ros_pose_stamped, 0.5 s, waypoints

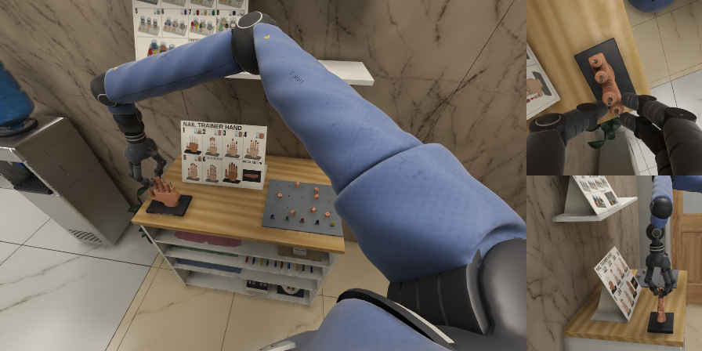R 855 104 169, -3 7 -100, -51 86 7, 17, tips 0 -20 176, 15 19 178, -15 18 178. Head -26 43. Camera 133 -39 745, 65 -32 -69, -43 -90 0
pose: {position: {x: 0.8551, y: 0.1043, z: 0.1691}, orientation: {x: 0.265, y: -0.964, z: -0.036, w: 0.006}}
gripper: {position: 0.0166}
thumb: {thumb_x: 0.0000, thumb_y: -0.0205, thumb_z: 0.1764}
index: {index_x: 0.0152, index_y: 0.0187, index_z: 0.1777}
middle: {middle_x: -0.0152, middle_y: 0.0184, middle_z: 0.1780}
head: {pan: -0.450, tilt: 0.756}

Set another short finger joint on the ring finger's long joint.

pose: {position: {x: 0.8465, y: 0.0857, z: 0.2041}, orientation: {x: 0.263, y: -0.964, z: -0.037, w: 0.005}}
gripper: {position: 0.0225}
thumb: {thumb_x: 0.0000, thumb_y: -0.0235, thumb_z: 0.1764}
index: {index_x: 0.0152, index_y: 0.0217, index_z: 0.1777}
middle: {middle_x: -0.0152, middle_y: 0.0214, middle_z: 0.1779}
head: {pan: -0.448, tilt: 0.756}
